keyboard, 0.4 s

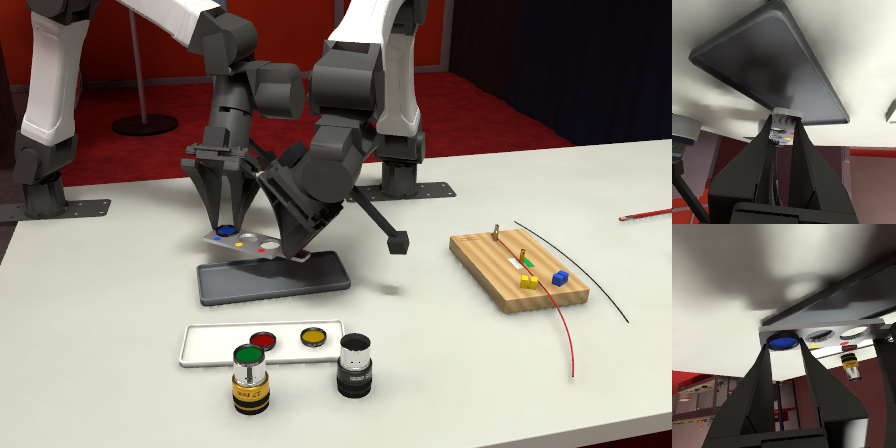R -149 410 842, -12 83 -55, 98 -1 -22, 30. L -49 417 783, -57 77 28, -46 -2 -89, 23. Camera 472, 0 44 90, 100 -1 0

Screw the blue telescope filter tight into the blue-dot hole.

R> e3 x2 L> x10
